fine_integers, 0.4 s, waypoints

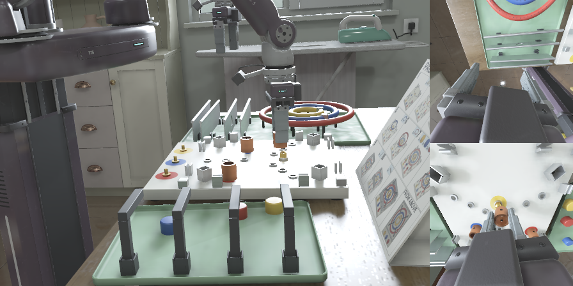R 459 135 93, 0 -1 -100, 43 -90 1, 31. L 174 529 251, 0 0 -100, 0 -100 0, 94. Base. Camera 767 -855 383, -41 87 -28, 91 41 -7
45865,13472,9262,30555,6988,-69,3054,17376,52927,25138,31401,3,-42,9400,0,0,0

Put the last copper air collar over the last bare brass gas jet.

45999,14364,8653,30598,6977,0,0,17375,52884,25150,31412,3,-31,9400,-11,-21,0
